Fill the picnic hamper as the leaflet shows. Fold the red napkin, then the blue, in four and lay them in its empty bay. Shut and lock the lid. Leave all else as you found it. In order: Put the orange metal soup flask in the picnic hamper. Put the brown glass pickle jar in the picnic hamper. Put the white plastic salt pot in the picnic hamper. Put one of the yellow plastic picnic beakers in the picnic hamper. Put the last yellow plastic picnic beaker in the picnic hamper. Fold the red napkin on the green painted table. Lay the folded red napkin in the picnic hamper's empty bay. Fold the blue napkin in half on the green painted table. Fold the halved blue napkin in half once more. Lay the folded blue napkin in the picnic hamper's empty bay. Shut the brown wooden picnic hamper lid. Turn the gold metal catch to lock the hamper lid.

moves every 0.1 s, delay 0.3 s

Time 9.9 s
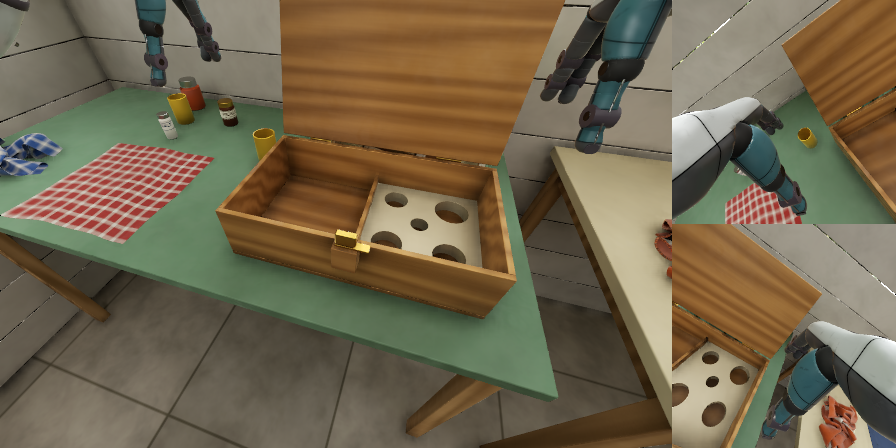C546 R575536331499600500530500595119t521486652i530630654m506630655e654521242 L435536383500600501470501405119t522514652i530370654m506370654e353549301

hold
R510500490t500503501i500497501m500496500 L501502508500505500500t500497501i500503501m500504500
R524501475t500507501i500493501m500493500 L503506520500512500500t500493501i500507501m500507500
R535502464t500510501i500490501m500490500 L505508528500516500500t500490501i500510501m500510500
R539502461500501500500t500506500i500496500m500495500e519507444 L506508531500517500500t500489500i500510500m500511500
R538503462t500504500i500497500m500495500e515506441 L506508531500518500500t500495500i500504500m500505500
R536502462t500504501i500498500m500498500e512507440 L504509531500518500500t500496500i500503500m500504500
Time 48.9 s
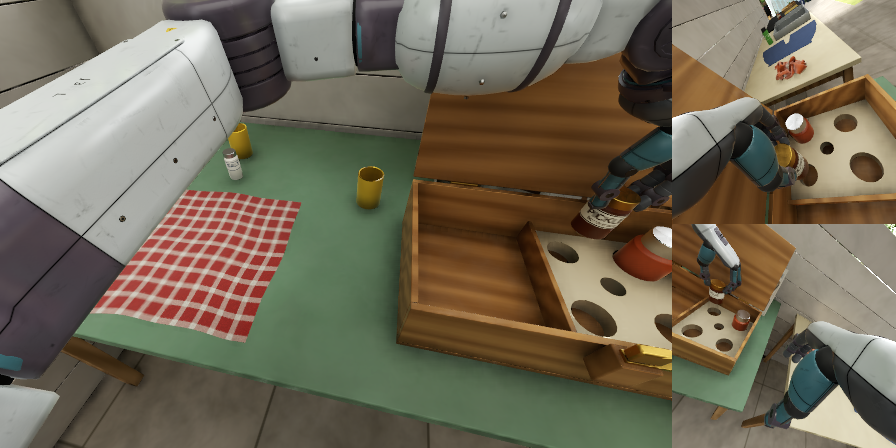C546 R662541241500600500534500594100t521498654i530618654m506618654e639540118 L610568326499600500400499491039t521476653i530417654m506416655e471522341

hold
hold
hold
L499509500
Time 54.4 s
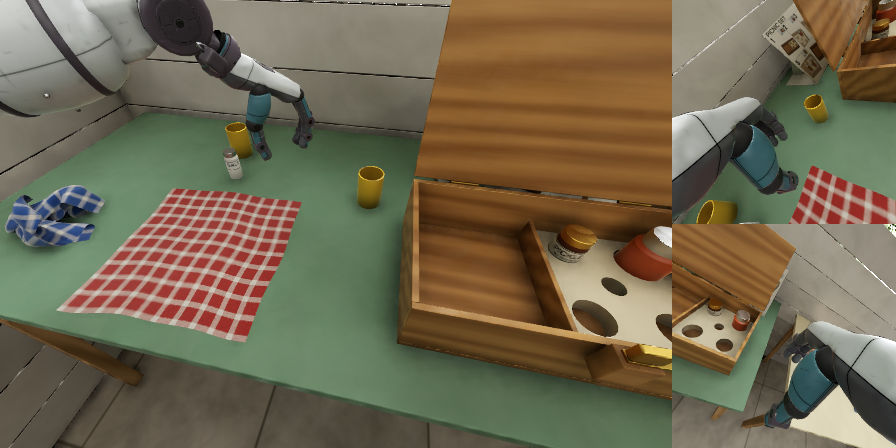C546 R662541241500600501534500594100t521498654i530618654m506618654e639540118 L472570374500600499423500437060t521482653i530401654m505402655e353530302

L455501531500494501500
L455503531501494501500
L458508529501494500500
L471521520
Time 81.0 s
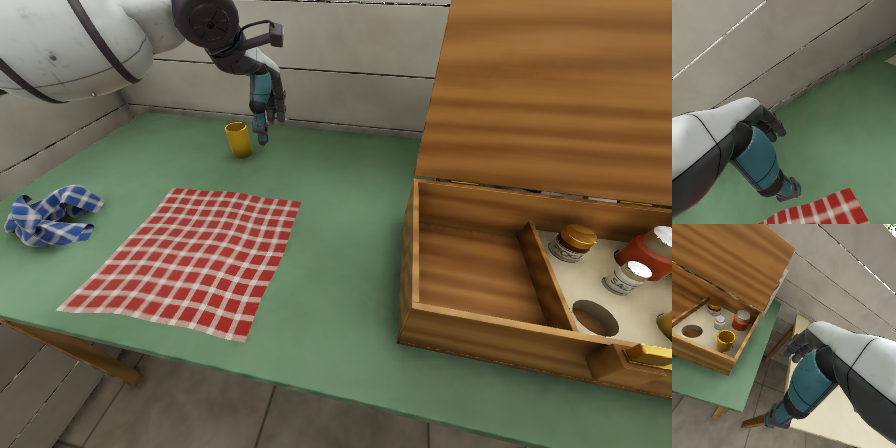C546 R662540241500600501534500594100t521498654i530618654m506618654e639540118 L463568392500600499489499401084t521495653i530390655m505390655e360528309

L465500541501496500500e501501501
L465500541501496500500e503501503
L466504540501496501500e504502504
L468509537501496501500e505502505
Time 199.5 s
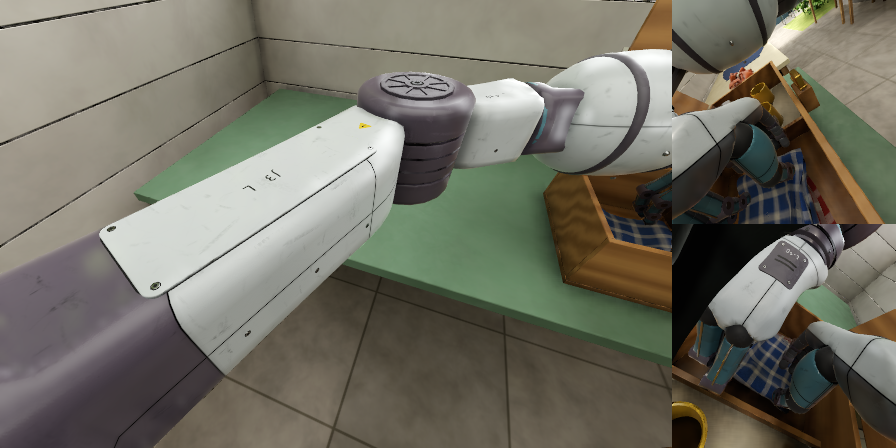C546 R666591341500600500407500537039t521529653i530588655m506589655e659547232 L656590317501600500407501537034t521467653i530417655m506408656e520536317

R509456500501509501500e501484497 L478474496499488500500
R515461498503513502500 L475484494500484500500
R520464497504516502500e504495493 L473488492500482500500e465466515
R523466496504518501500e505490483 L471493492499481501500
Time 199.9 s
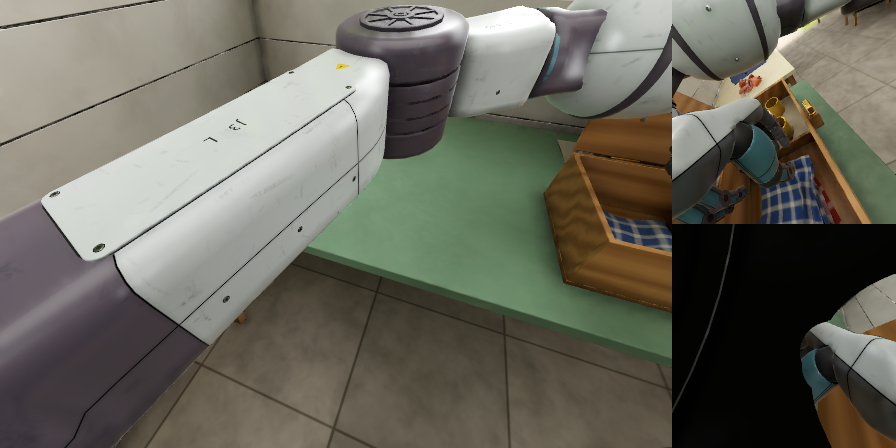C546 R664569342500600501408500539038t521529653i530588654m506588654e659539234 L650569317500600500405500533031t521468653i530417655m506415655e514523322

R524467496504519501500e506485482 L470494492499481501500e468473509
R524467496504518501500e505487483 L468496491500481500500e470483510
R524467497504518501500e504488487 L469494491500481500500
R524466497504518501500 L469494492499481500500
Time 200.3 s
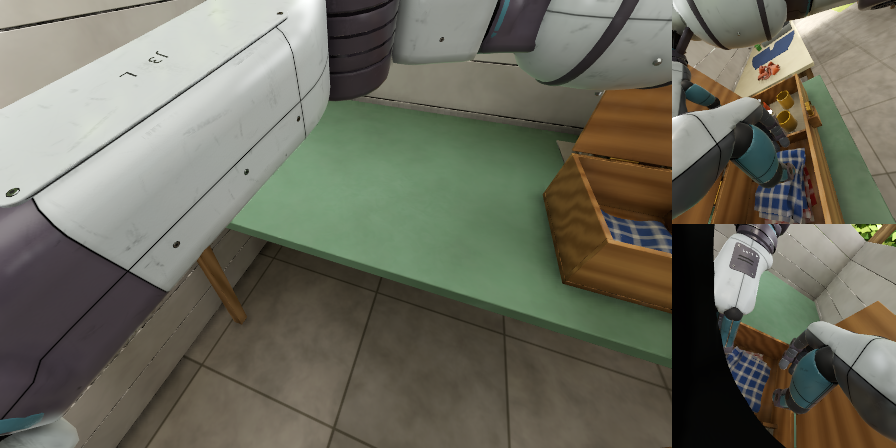C546 R672553341498600505419495559038t521529653i530588654m506587654e660536229 L639564315500600500400500507030t521468653i530417655m506417654e499510328

R524466497504518501500 L470494491500481501500
R524468497504518501500 L469495490500481501500
R524468498505518501500 L469495491500481501500
R524469501504518501500 L469494491500480501500
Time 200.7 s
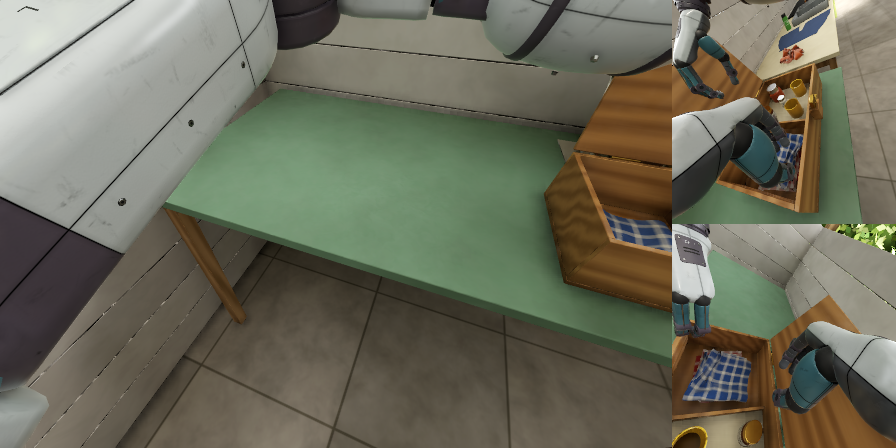C546 R683538340498599511438490578038t521529653i530588654m506587654e662529223 L625561311501600500402501479030t521468653i530417655m506417654e487500331

R523470504504518501500 L470494491500480501500e487486498
R522472509504518501500 L470495491500481501500e489495501
R522475513504519500500e498486503 L469496492499481501500
R522477517504519500500 L469495492500481501500e492491498
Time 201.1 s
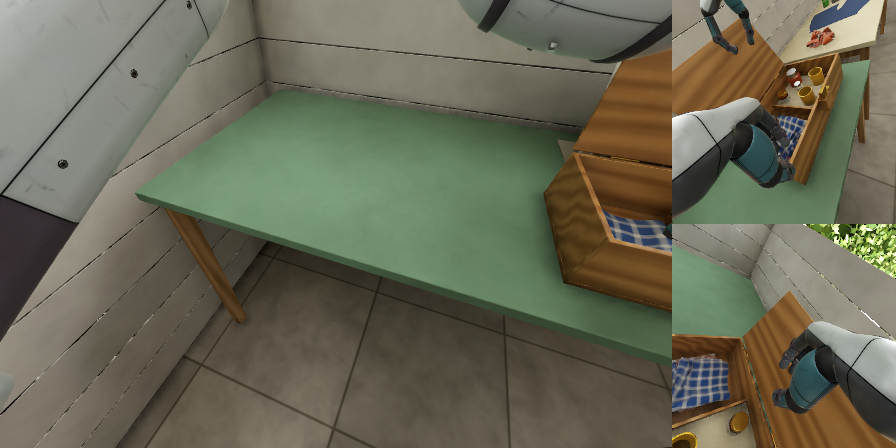C546 R693524339499599517461484591038t521529653i530588654m506587654e662525221 L612559307501600500412501452030t521468653i530417655m506417654e478489330

R521477520504518500500 L472495492500483502500e495502502
R521480524504518500500 L484497495500490502500e499507503
R521483529504518500500 L496499499e502503501
R521484531504518500500 Le503501500
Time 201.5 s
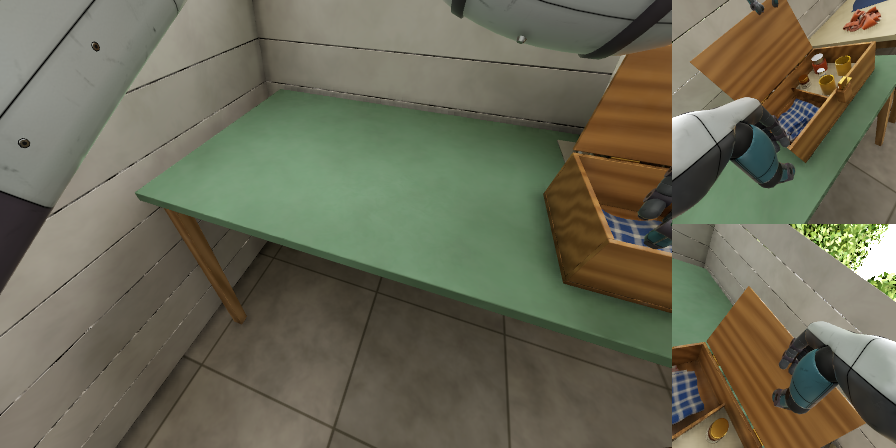C546 R703513344502598522487479597038t521529653i530588654m506587654e661520223 L598557303502600500430501429030t521468653i530417655m506417654e473486330

R520484532504519500500 L501501500500500501500
R519483532504519500500
R517484530504517499500
R510491519503510499500
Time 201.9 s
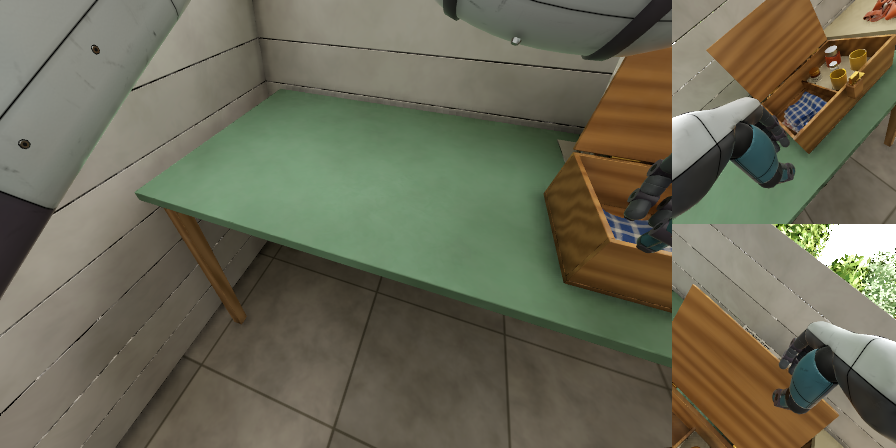C546 R712505355505596526513474596038t521529653i530588654m506587654e657513233 L594556302500600500436500423030t521468653i530417655m506417654e472487331

R504498507501504498500 L500500500
hold
hold
hold
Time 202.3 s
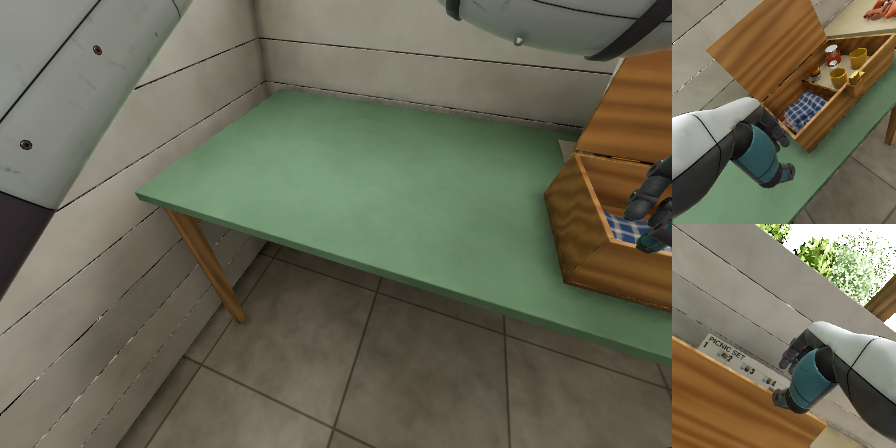C546 R719499366510595529534470589038t521529653i530588654m506587654e650507245 L594556302500600500436500423030t521468653i530417655m506417654e473487330

hold
R498500502
R498500502 L499499500
hold
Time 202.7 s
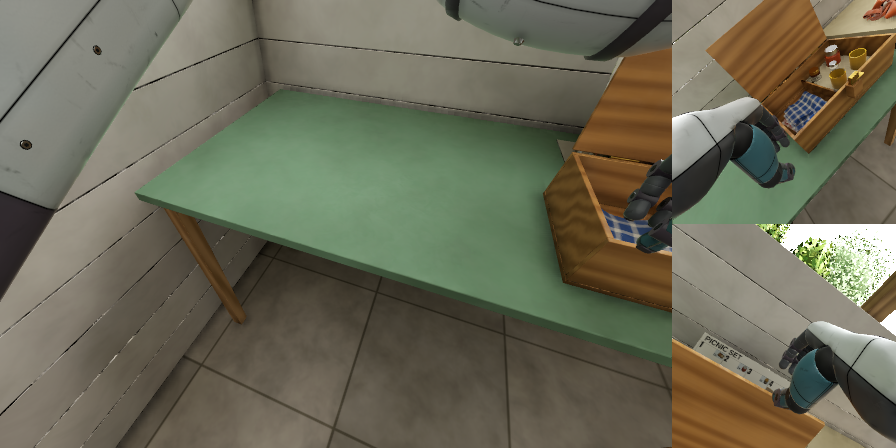C546 R720499366511595529535469589038t521529653i530588654m506587654e650507245 L594556302500600500436500423030t521468653i530417655m506417654e472487331

hold
hold
R498517499m500499500
R497534498t500503500i500497500m500496500e515523478
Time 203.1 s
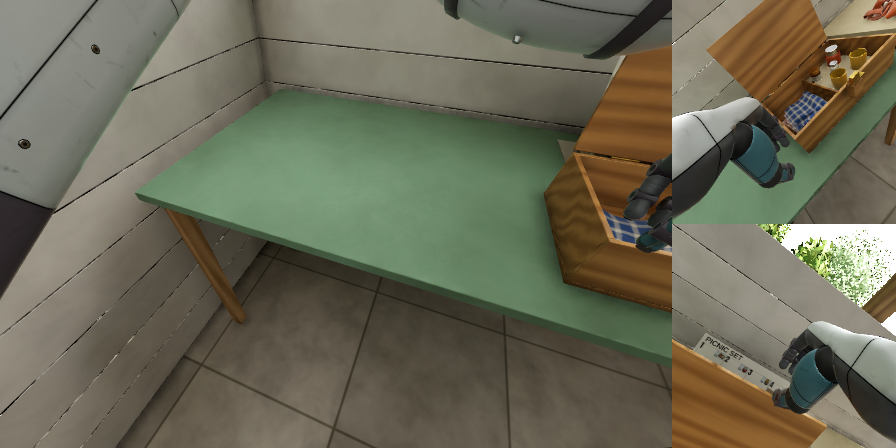C546 R719499367512595529535469589038t521529653i530588654m506587654e650507245 L594556302500600500436500423030t521468653i530417655m506417654e472487331

R499540495i500496500e517523476
R499533492t500501500i500501500m500501500
R494523485502500501500t501505500i500498500m500499500
R491515477503500500500t500499500i500501500m500501500
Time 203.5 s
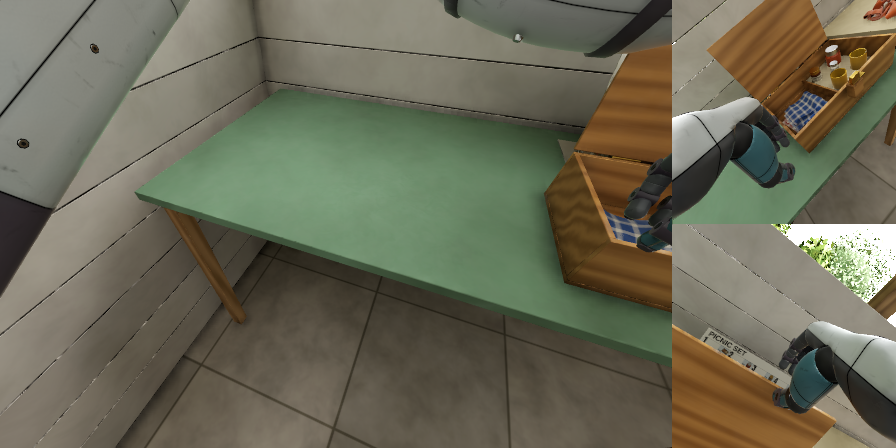C546 R718507366512595528535469589035t521530653i530586654m506585654e653511241 L594555302500600500436500423030t521468653i530417655m506417654e472487331

R489505469505500499500t500504500i500497500m500498500
R486501462505499499500t501508498i500494499m500496499
R483500454506499498500t501512497i500491498m500494498e512513436
R481503449507500498500t500496500i500500501m500499500
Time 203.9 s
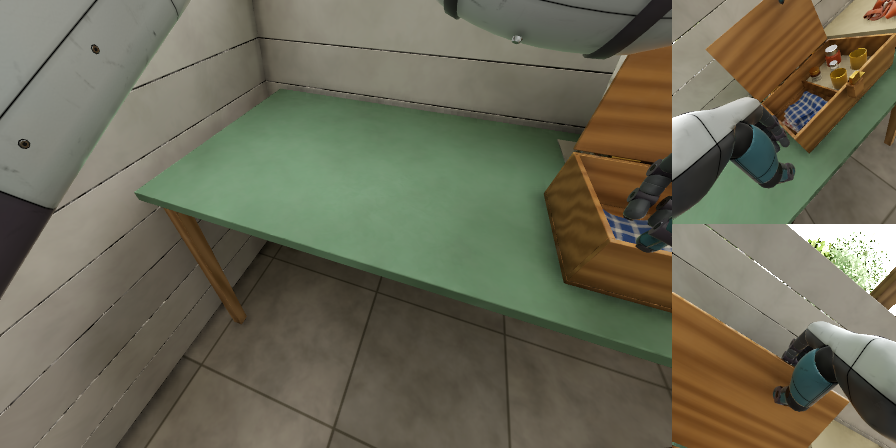C546 R715516359513594531535466587033t521533653i530586654m506585655e660520227 L594556302500600500436500423030t521468653i530417655m506417654e472487331

R480508447508500498500t499492502i500503501m500502501
R481513448508499498500
R482519450507499499500
R482524452507499499500
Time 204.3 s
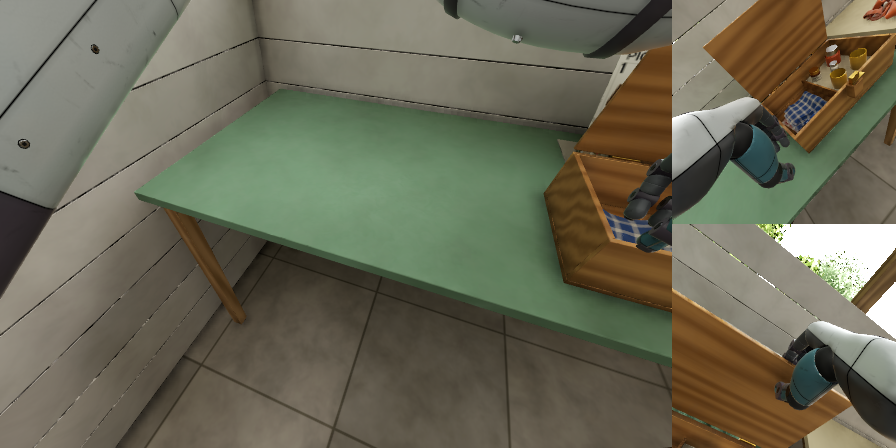C546 R708517340518590540533456583024t522538652i530581654m506582654e665527201 L594556302500600500436500423030t521468653i530417655m506417654e472487331

R483529455507499498500
R484532457508499498500
R485536460508499498500e481505439
R487539462508500498500t500502499
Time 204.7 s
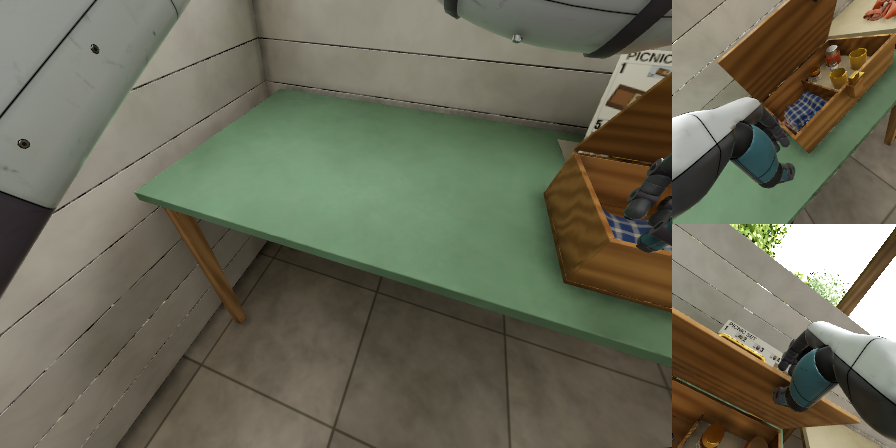C546 R700525320521584550531445578033t521531654i530584655m506584654e664533171 L594556302500600500436500423030t521468653i530417655m506417654e472487331

R488542466507500498500t500503499
R489545470507499498500
R491544476507499498500t500504500
R493543481506499498500
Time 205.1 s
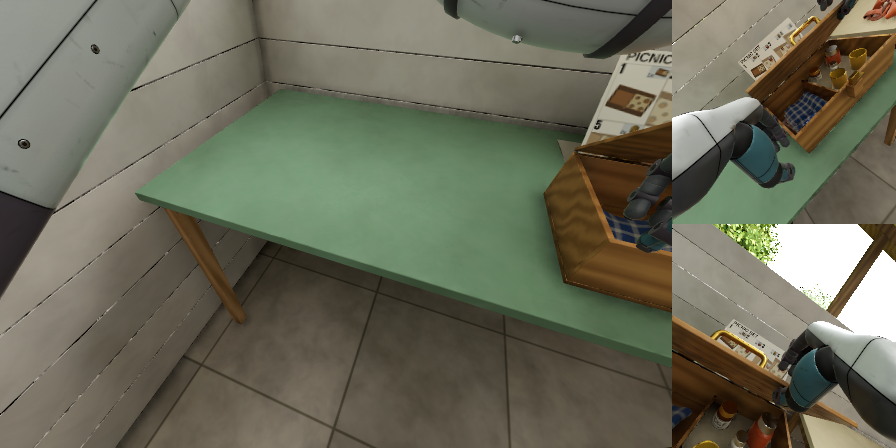C546 R694540304525576560528435571033t521530653i530584655m506584654e655535145 L594556302500600500436500423030t521468653i530417655m506417654e472487331

R495539485506500498500e488529483 Le500500500
R496535488505500499500t500503499e489529488
R496529490504500499500e490528491
R497524491503500499500e490527492
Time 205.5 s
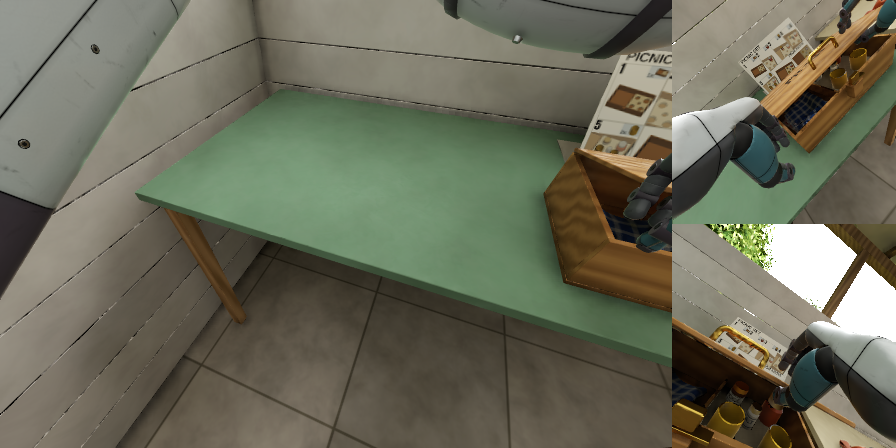C546 R690558294527569567525427564032t521532654i530584655m506584654e648542130 L594556302500600500436500423030t521468653i530417655m506417654e472487331

R496517490e490518490
R495510489500499500500e491509490
R496506490e493504492
R497505492e494502492
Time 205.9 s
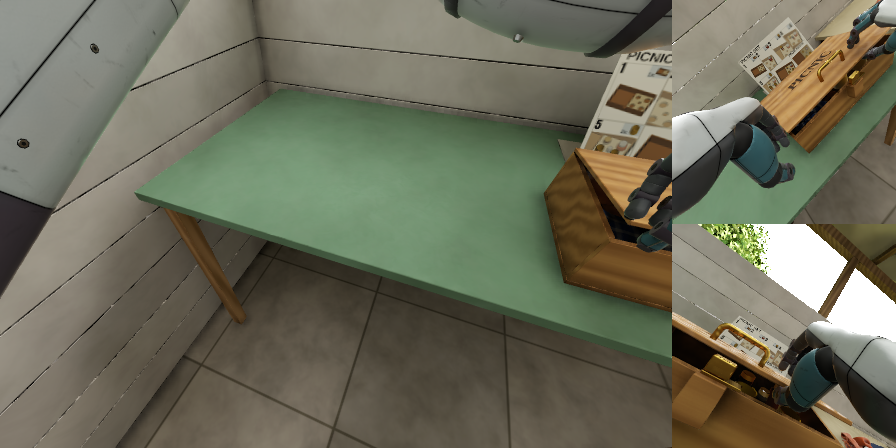C546 R688570290528564571524423560031t521532653i530584655m506584654e643555125 L594555302500600500436500423030t521468653i530417655m506417654e472487331

R497506493t500501500e495501494
R498507493t500499501e495503495
R498508494t500496501e495504495
R498509495t499492502e495505495
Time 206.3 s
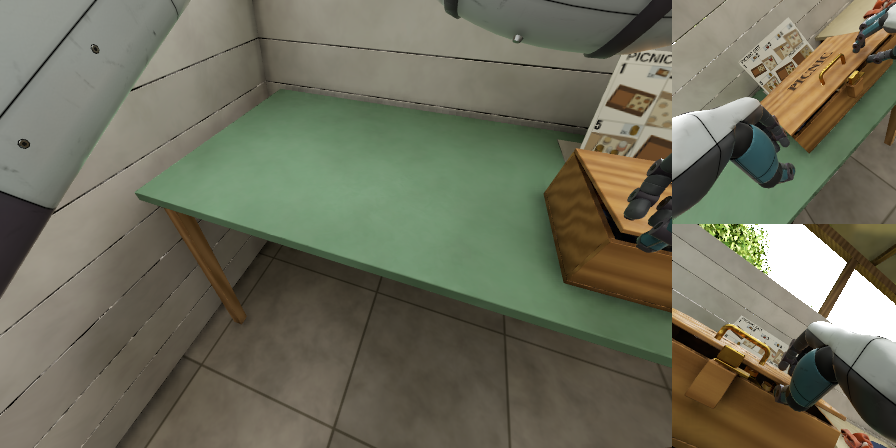C546 R686573286528564571524423560027t522536652i530584655m506584654e640559122 L594556302500600500436500423030t521468653i530417655m506417654e472487331

Rt499488503e497504497
R501505499t499488503
Rt500497500
Rt500501499
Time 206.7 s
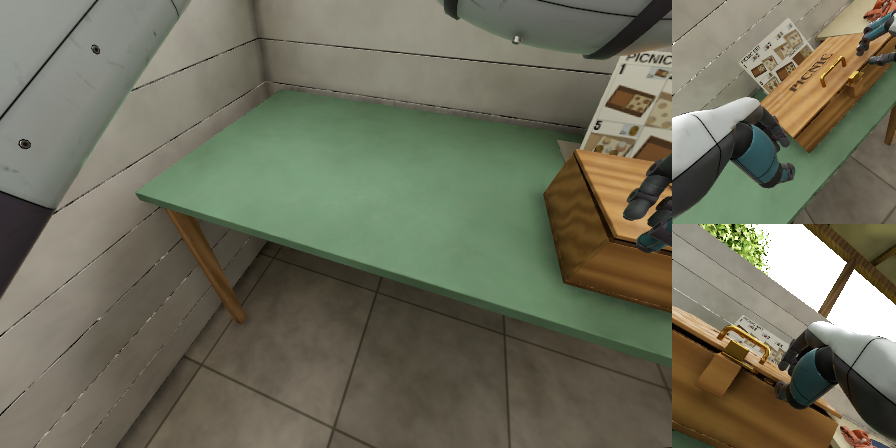C546 R685576284528564571524423560027t521537653i530584655m506584654e638561120 L594556302500600500436500423030t521468653i530417655m506417654e472487331

hold
hold
R500500499
R501499498
hold
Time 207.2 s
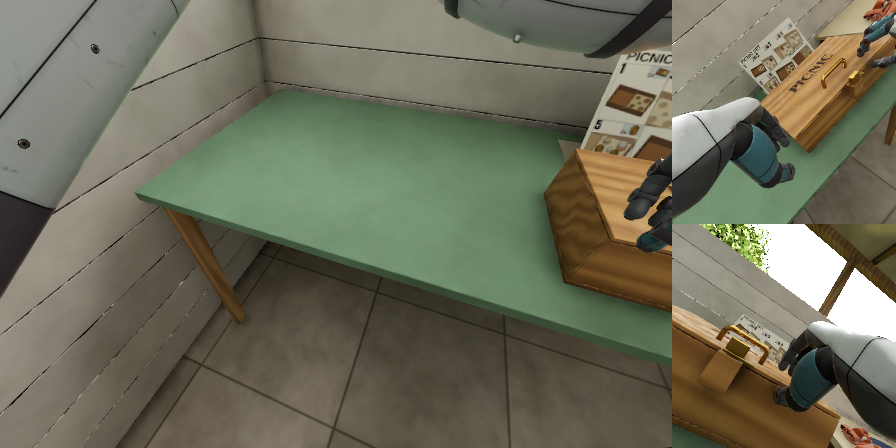C546 R686576283528564571524424560032t521532653i530584655m506584654e637561119 L594556302500600500436500423030t521468653i530417655m506417654e472487331

hold
hold
R498485498t500497500i500503500m500503500
R496471495t500495500i500505500m500506500
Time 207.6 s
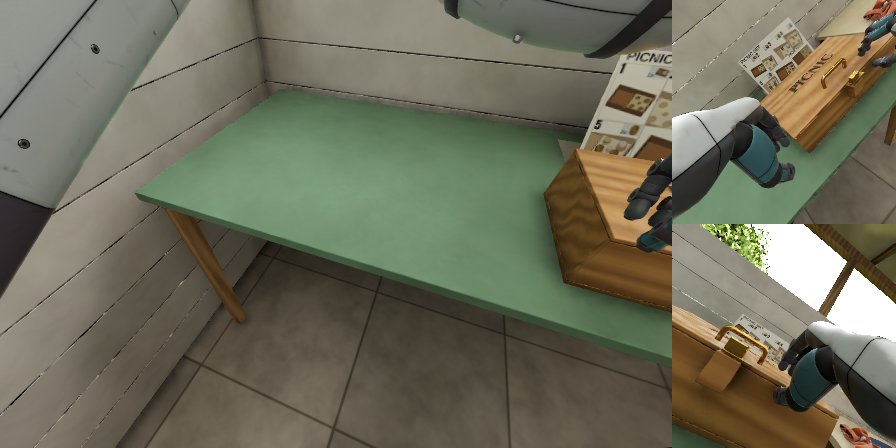C546 R686576283528564571524424560031t521532653i530584655m506584654e637560119 L594556302500600500436500423030t521468653i530417655m506417654e472487331

R492471497497500501500i500505500m500505500
R490481500494500502500
R489487503492500503500
R490492504491500504500e506458505
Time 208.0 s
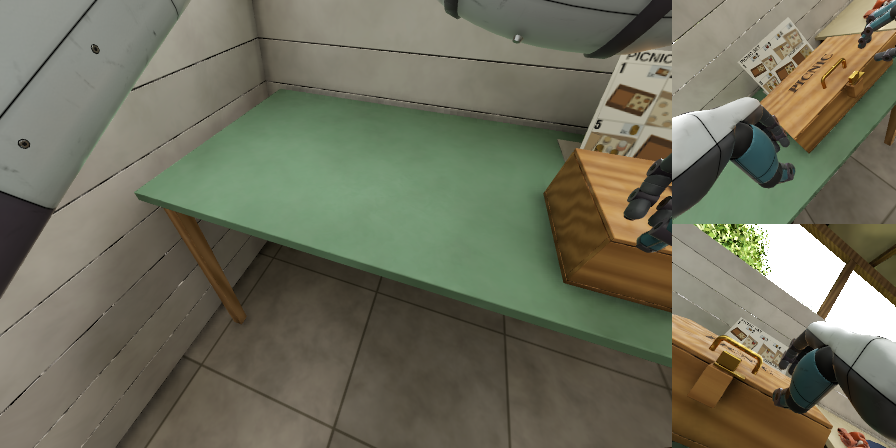C546 R685568282528565571524424560039t521529653i530587655m506588655e637555118 L594556302500600500436500423030t521468653i530417655m506417654e472487331

R490495505491500504500e506463507
R490496505490500504500e506465509
R488496505488500504500e507465514
R485497507486500505500e508468516
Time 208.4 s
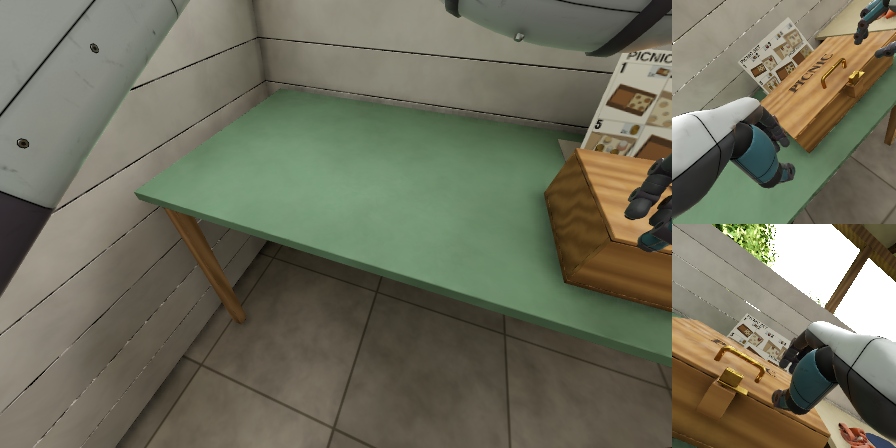C546 R680563282524574563527433569042t521527653i530589655m506589655e640536118 L594555302500600500436500423030t521468653i530417655m506417654e472487330

R483497509485500506500e510474520
R481497510483500507500e512478522
R480497510483500507500e514485526
R480496509483500507500
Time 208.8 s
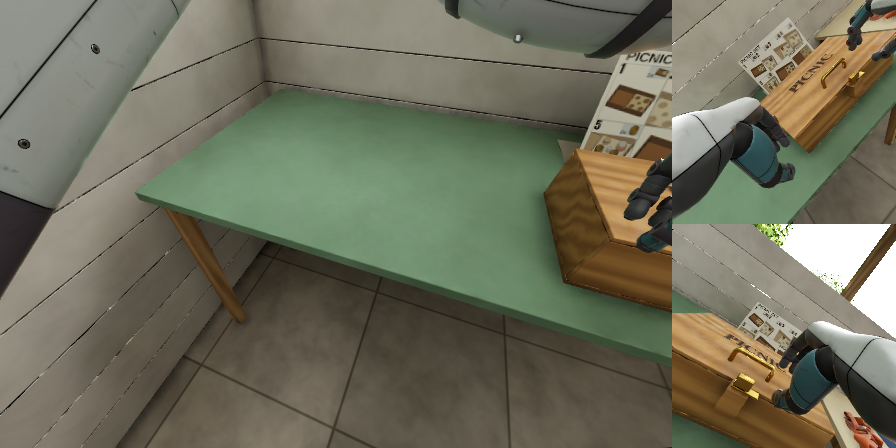C546 R675562285519586548531448580042t521527653i530589655m506589655e643522124 L594556302500600500436500423030t521468653i530417655m506417654e472487331

R481496509483500507500
R481496510483500507500
R485498508486500505500
R493499504
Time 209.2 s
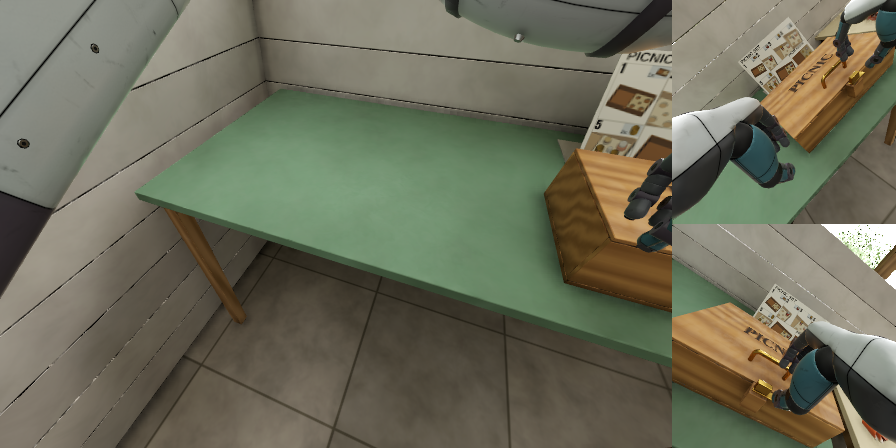C546 R666561288510596525536473589042t521527653i530589655m506589655e649516134 L594555302500600500436500423030t521468653i530417655m506417654e472487331

R498499501498500501500
hold
hold
R502514501t500504500i500496500m500496500
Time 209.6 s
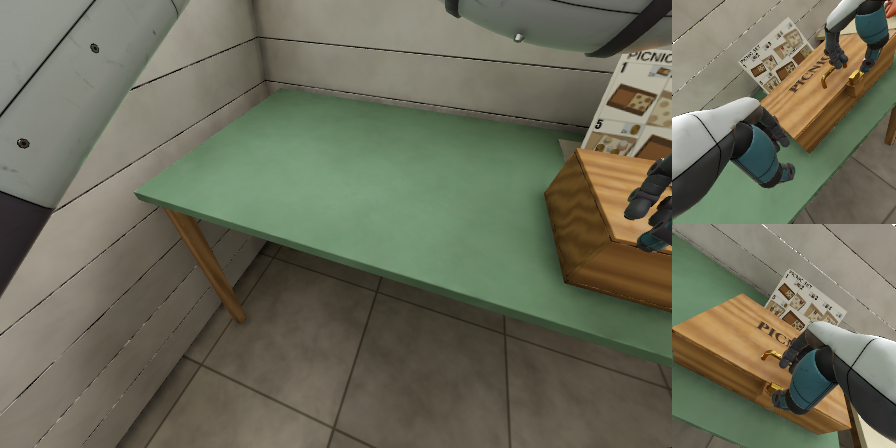C546 R661560289504599510537489592042t521527653i530589655m506589655e655521146 L594556302500600500436500423030t521468653i530417655m506417654e472487330

R503526502t500506500i500495500m500495500
R502528501i500495500m500495500
R501521500t500504500i500495500m500495500
R499512500t500504500i500495500m500495500
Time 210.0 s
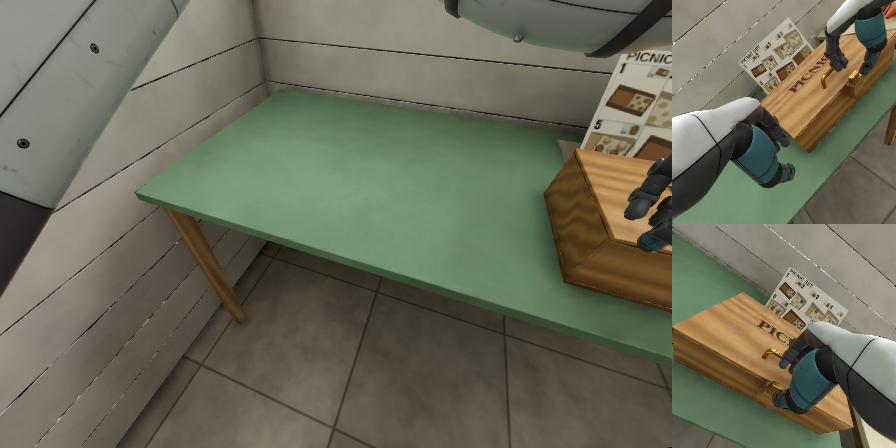C546 R661564290504599510537490592038t521529653i530587655m506587655e655521146 L594555302500600500436500423030t521468653i530417655m506417654e472487331

Ri500495500m500495500
R500501500t500504500i500495500m500495500
Rt500504500i500495500m500495500
Rt500504500i500495500m500495500
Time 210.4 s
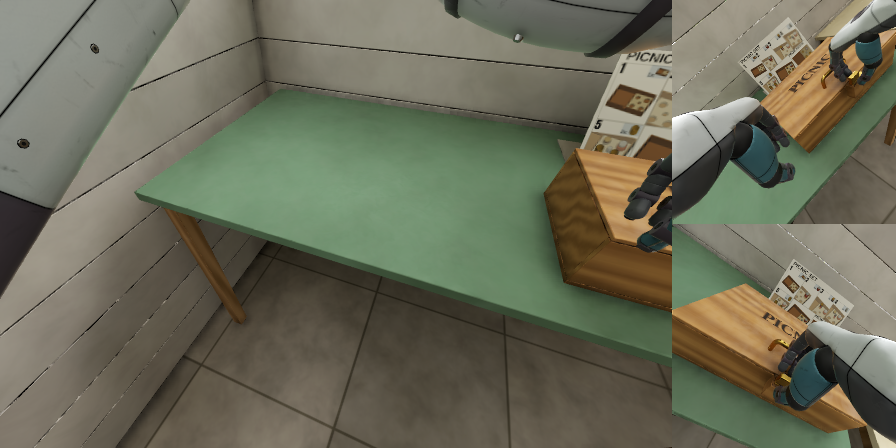C546 R661571290504599510537490592026t521535653i530581655m506581655e655520146 L594555302500600500436500423030t521468653i530417655m506417654e472487331

Rt500504500i500495500m500495500
Rt500504500i500494500m500495500
Rt500504500i500494500m500494500
Rt500504500i500499499m500500499
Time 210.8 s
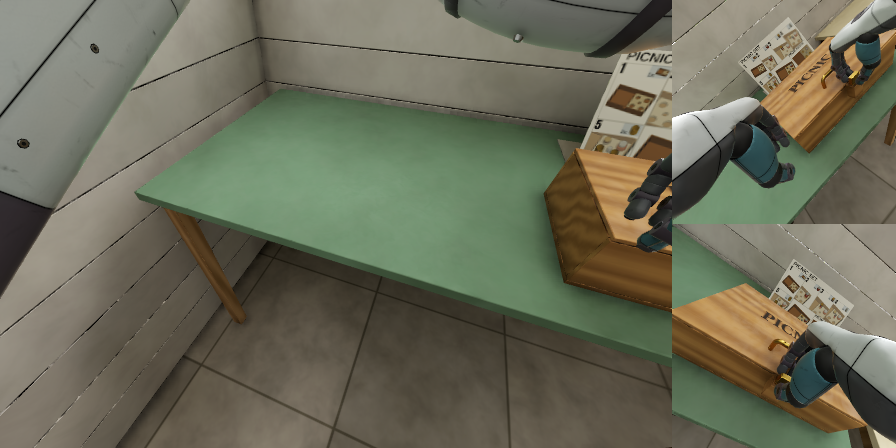C546 R661571290504599510537490592015t521539653i530575655m506575655e655520146 L594555302500600500436500423030t521468653i530417655m506417654e472487331

R500500500500499500500t500503499i500496498m500498498
R500500499500493500500t501512496i499490496m500495497
R500500499500486500500t502520493i499485495m500491497
R500500499500482500500t502522492i499483494
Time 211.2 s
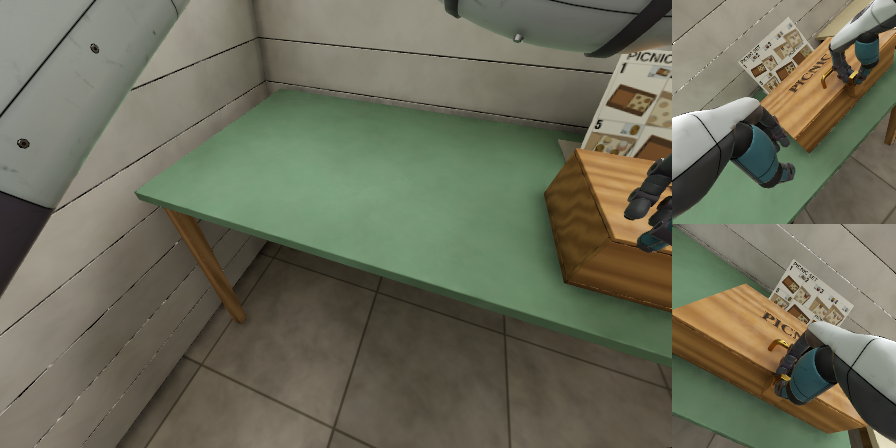C546 R661571290504599510537490592010t521542654i530572655m506572655e655520146 L594555302500600500436500423030t521468653i530417655m506417654e472487331

R500499499500481500500
R500499499500481500500m501493497
R500499499500481501500
R500499499500480501500
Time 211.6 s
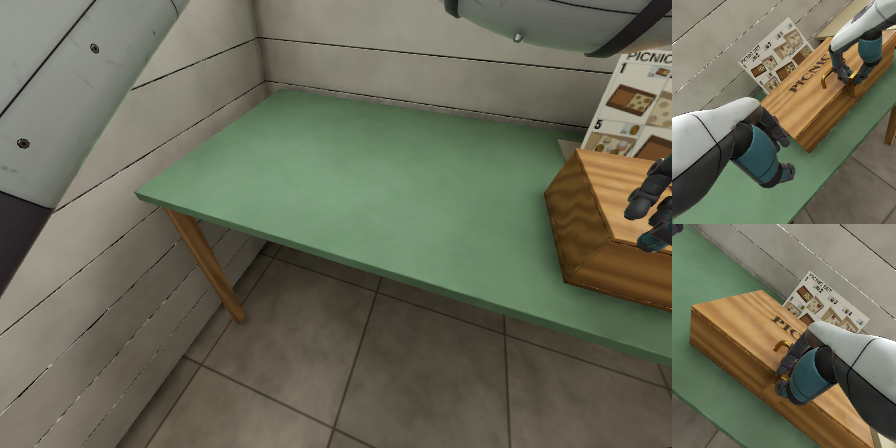C546 R661571290502599510517490598006t522544653i529571655m505570654e655520145 L594555302500600500436500423030t521468653i530417655m506417654e472487331

R500499499500480500500
R500499500500480500500
R500499500500481500500
R500499500500481501500
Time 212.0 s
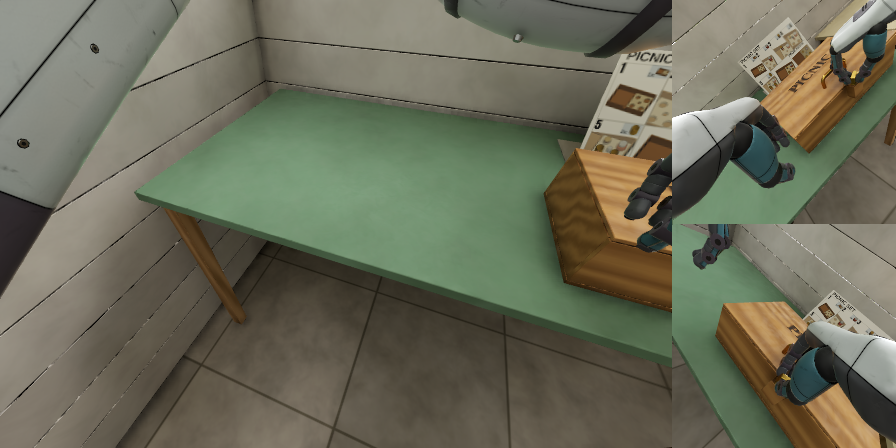C546 R661571290499599510488490599006t522544653i529570655m506570654e655522147 L594555302500600500436500423030t521468653i530417655m506417654e472487331

R501499500500481501500
R501499500500480500500
R501499500500480500500
R501499501499481500500
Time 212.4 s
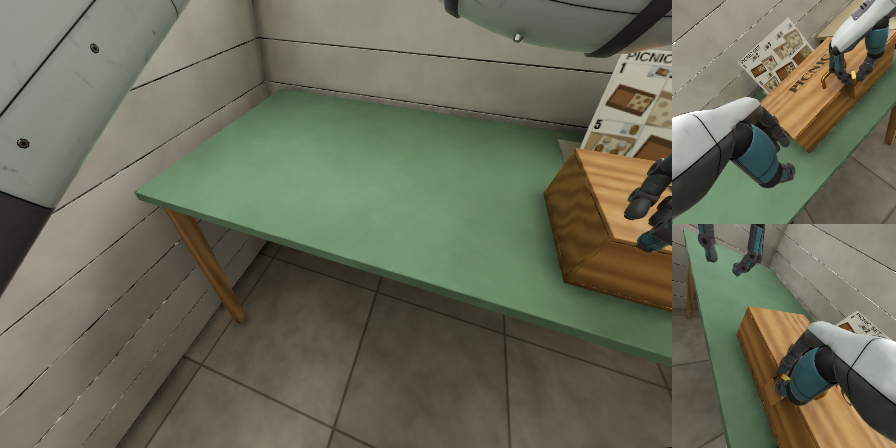C546 R661571289496599510461489592006t522543653i529570655m506569654e658526151 L594555302500600500436500423030t521468653i530417655m506417654e472487331

R501499501499481500500
R501499501500480500500
R501499501500480500500
R501499501499481499500t500522492m500495498
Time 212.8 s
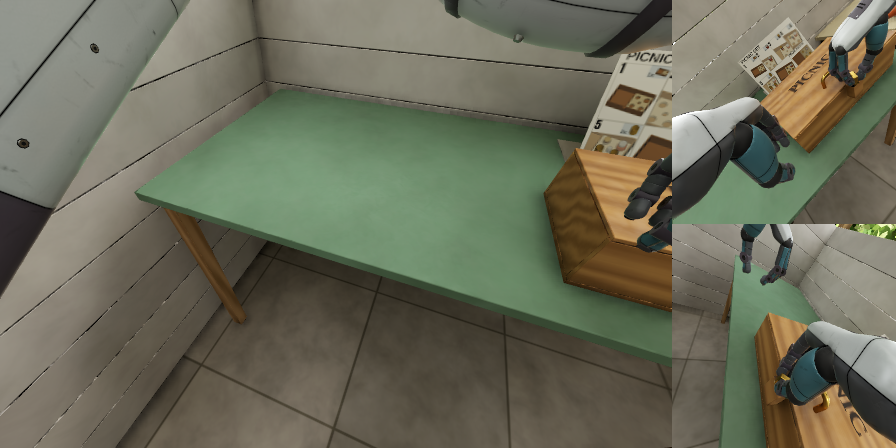C546 R661572289493599508437489577006t522543653i529570655m506569654e660530159 L594555302500600500436500423030t521468653i530417655m506417654e472487331

R501498502499481499500
R501498502499480500500
R501499502499480500500e505509529
R501499502499481499500
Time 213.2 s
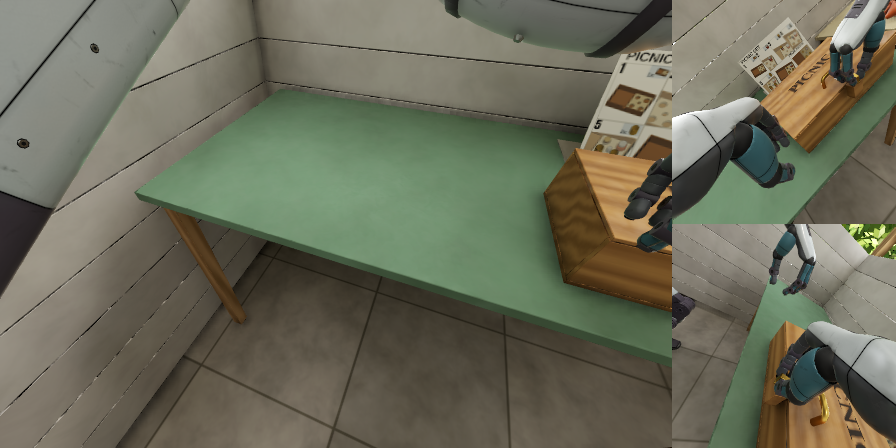C546 R662572289491599507417489555006t523543653i529571655m506569654e663536168 L594555302500600500436500423030t521468653i530417655m506417654e472487331

R500498502499482499500
R500498502499489500500
R500498502499496500500t498523492m501496498
hold
